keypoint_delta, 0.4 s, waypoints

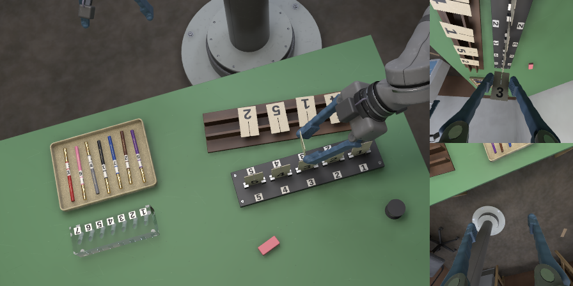R -319 1019 672, 0 100 0, -100 0 -7, 124. L 72 1053 375, -65 74 -17, 19 -6 -98, 39. Camera 1195, -10 93 34, 99 11 0

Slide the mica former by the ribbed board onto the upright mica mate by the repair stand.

R500500500 L513520496492495510491488486
